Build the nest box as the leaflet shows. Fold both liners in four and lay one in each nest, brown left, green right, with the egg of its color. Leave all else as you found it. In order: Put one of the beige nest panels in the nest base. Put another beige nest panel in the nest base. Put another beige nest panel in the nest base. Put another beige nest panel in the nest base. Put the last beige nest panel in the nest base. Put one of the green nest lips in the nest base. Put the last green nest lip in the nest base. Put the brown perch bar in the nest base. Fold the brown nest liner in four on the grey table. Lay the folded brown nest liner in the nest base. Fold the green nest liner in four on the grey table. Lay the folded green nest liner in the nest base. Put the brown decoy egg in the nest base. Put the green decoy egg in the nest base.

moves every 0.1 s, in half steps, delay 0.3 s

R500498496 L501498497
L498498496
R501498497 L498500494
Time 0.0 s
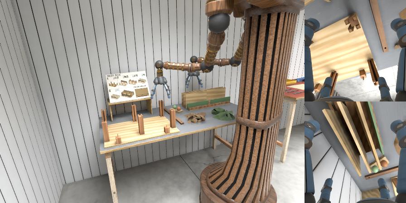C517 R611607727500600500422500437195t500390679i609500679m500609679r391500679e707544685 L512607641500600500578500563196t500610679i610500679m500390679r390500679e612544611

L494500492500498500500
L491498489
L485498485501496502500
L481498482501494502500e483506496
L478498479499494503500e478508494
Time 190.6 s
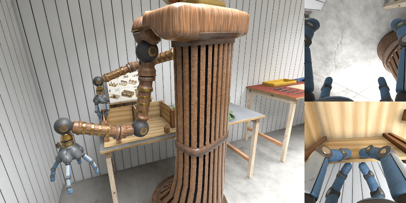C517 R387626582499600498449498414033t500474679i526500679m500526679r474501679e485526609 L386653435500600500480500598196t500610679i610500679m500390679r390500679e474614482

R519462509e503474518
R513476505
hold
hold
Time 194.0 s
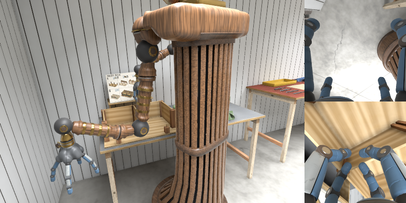C517 R467612622499600499415498448033t500474679i526500679m500526679r474500679e551504675 L386653435500600500480500598196t500610679i610500679m500390679r390500679e473614482

R596498546499518498500e601486512
R597496546501518497500e601480507
R597500546502516499500e600480501
R597500544500518500500
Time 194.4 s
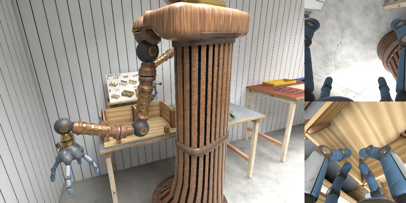C517 R491612633499600499408499461033t500474679i526500679m500526679r474500679e579500680 L386653435500600500480500598196t500610679i610500679m500390679r390500679e473615482

R591498542499516498500
R557498526501510497500
R518500507
R499500498
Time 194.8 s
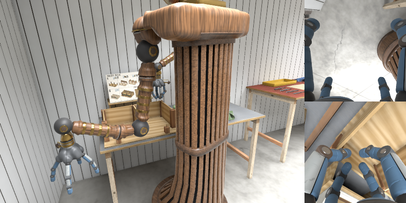C517 R509612642499600499404499472033t500474679i526500679m500526679r474500679e597497680 L386653435500600500480500598196t500610679i610500679m500390679r390500679e473614482

hold
hold
hold
hold
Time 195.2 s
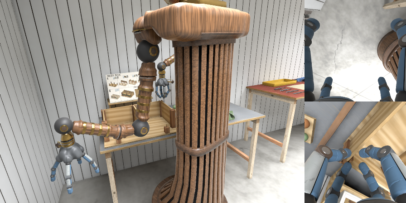C517 R517612645500600500403500477033t500474679i526500679m500526679r474500679e604496679 L386653435500600500480500598196t500610679i610500679m500390679r390500679e473614482

R501500497
R499500498
hold
hold
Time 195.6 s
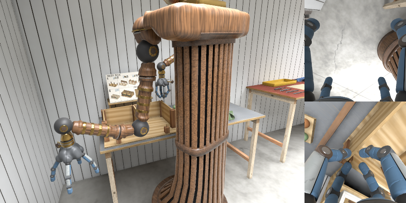C517 R517612645500600500403500477033t500474679i526500679m500526679r474500679e604496679 L386653435500600500480500598196t500610679i610500679m500390679r390500679e473614482

hold
R543500519500508500500e544490492
R584502538500516500500e587482480
R600504547501518502500e608484472
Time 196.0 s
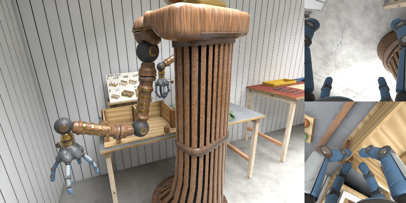C517 R516612645500600500403500477033t500474679i526500679m500526679r474500679e604496679 L386653435500600500480500598196t500610679i610500679m500390679r390500679e473614482

R596508548500518500500e602486470
R593514550500520500500e590488466
R589518551500520500500e580492464
R587520552500520500500e579496462
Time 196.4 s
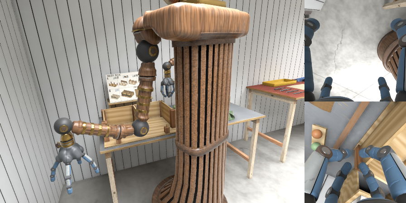C517 R533613653500600500401500487032t500474679i526500679m500526679r474500679e619494676 L386653435500600500480500598196t500610679i610500679m500390679r390500679e473614482

R587522552500520500500e569500462
R587524552502520499500
R589524551501520497500
R587524552500520500500
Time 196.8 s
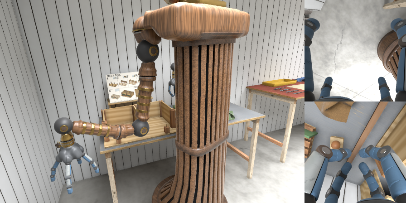C517 R552617665499600499400499503032t500474679i526500679m500526679r474500679e639492667 L386653435500600500480500598196t500610679i610500679m500390679r390500679e473614482

R585524553500522500500e550506464
R587524552502522499500e542504467
R585524553502520499500e536504472
R587524552502520499500e532506473
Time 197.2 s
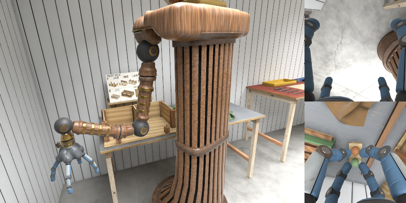C517 R571623677500600499402500518032t500474679i526500679m500526679r474500679e653493658 L386653435500600500480500598196t500610679i610500679m500390679r390500679e473614482

R585524551502520499500
R581524548502518499500
R577524543500516500500
R568528537500514500500
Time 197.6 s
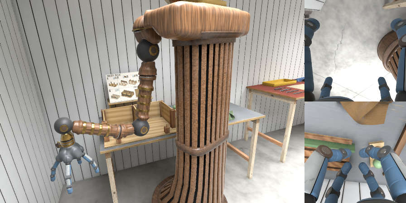C517 R590629689500600499406500534032t500474679i526500679m500526679r474500679e662494651 L386653435500600500480500598196t500610679i610500679m500390679r390500679e473613482

R560530529502510499500e512520488
R551530522e505514496
R541528515502502499500e505520496
R533524512502502499500
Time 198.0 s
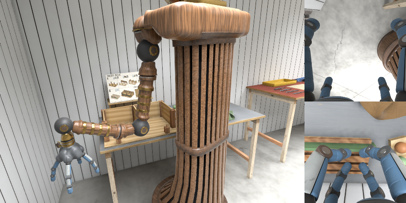C517 R606635698499600499410500544032t500474679i526500679m500526679r474500679e668499646 L386653435500600500480500598196t500610679i610500679m500390679r390500679e473614482

R529522507
R519516505
R512510502
R506504500
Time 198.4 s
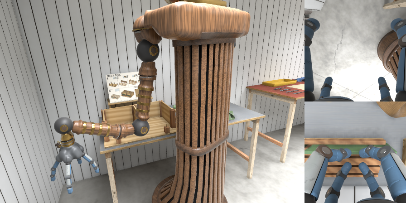C517 R615642702499600499411500546032t500474679i526500679m500526679r474500679e670503644 L386653435500600500480500598196t500610679i610500679m500390679r390500679e473614482

R504500498
hold
hold
hold
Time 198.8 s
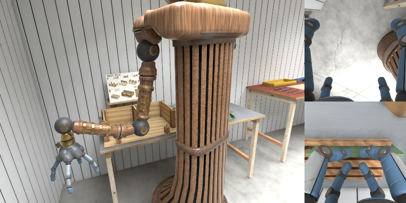C517 R618644703500600500411500546032t500474679i526500679m500526679r474500679e670506644 L386653435500600500480500598196t500610679i610500679m500390679r390500679e473614482

R499498498
hold
R497498497
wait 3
R499500498
R501504497
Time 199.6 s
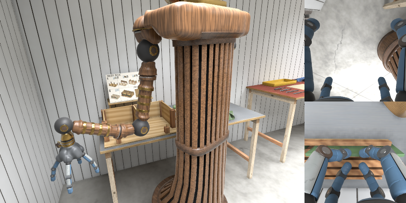C517 R618644703500600500411500546032t500474679i526500679m500526679r474500679e670506644 L386653435500600500480500598196t500610679i610500679m500390679r390500679e473614482

R501506497
R501508497
R499510498
R499510498500502500500
R501508497
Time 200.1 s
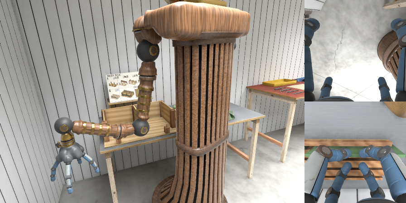C517 R618645703500600500411500546032t500474679i526500679m500526679r474500679e670507644 L386653435500600500480500598196t500610679i610500679m500390679r390500679e473614482

R501508497
R501508497
R499508498
R499508498
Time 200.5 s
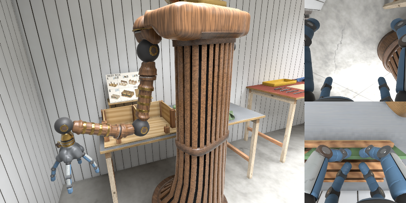C517 R618648703500600499411500546032t500474679i526500679m500526679r474500679e670509644 L386653435500600500480500598196t500610679i610500679m500390679r390500679e473614482

R499510498
R501510497
R501510497
R501508497e494500507
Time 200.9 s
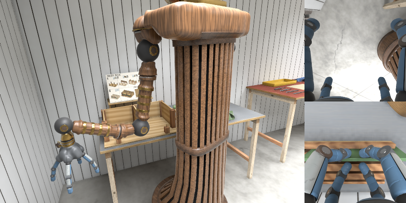C517 R618650703500600500411500547032t500474679i526500679m500526679r474500679e670511644 L386653435500600500480500598196t500610679i610500679m500390679r390500679e473614482

R499506498e494498507
R499504498e495502504
Re498506501
R501500497
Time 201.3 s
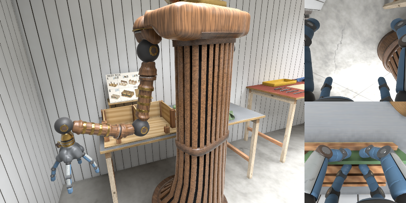C517 R618653703500600500411500546032t500474679i526500679m500526679r474500679e669512645 L386653435500600500480500598196t500610679i610500679m500390679r390500679e473614482

hold
hold
Rt500502500i498500500m500498500r502500500
Rt500505500i495500500m500495500r505500500
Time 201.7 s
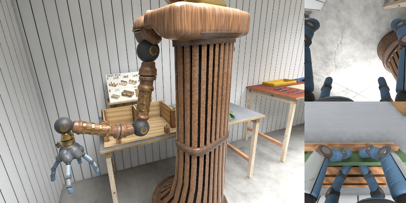C517 R618654703500600500411500546032t500474679i526500679m500526679r474500679e669513645 L386653435500600500480500598196t500610679i610500679m500390679r390500679e473614482

Rt500505500m500495500r505500500
Rt500505500i495500500m500495500r506500500
Rt500505500i495500500m500494500r506500500
Rt500505500i495500500m500494500r506500500
Rt500500499i495500500m500494500r501500500
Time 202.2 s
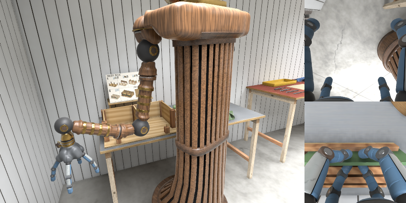C517 R618654703500600500411500546025t500478679i523500679m500523679r477500679e669513645 L386653435500600500480500598196t500610679i610500679m500390679r390500679e473614482

Rt500505497i494500497m500493496r508500496
Rt500517490i477501485m501477484r525499484
Rt500527483i464502473m501464472r538499472
Rt500529479i462503469m503461468r540497467
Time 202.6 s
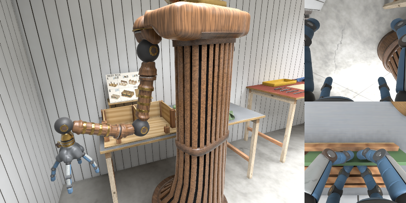C517 R618654703500600500411500546016t500481679i518499680m499517680r481500680e669513645 L386653435500600500480500598196t500610679i610500679m500390679r390500679e473614482

Rt500527480i467505473m505462469r539495468
Ri468506474r539494468
Rt500526481i469506475m506462470
Ri469507475r539493468
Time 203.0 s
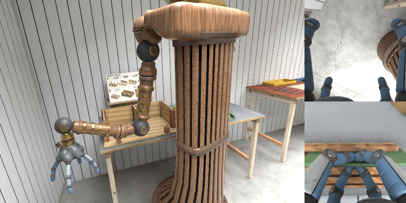C517 R618654703500600500412500547008t500486677i511496675m496514677r486503677e669513645 L386653435500600500480500598196t500610679i610500679m500390679r390500679e473614482

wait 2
R499494498t499526481i469508475r539492468
R499492498
R499484498t499526482i469509476m507462470r539491468
R501474497
R501468497t499526481i469510475m507462469r539490467
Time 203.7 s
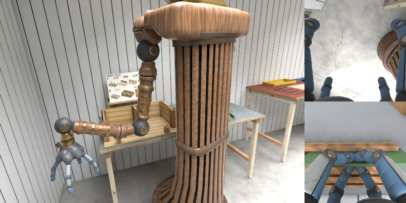C517 R618654703500600500412500547008t500486677i511496675m496514677r486503677e669513645 L386653435500600500480500598196t500610679i610500679m500390679r390500679e473614482

R498464496
R498460496t499526481i469511476m508462469r539489468
R498454496t499527481r539488468e503464501
R495444493t498527481i469512476
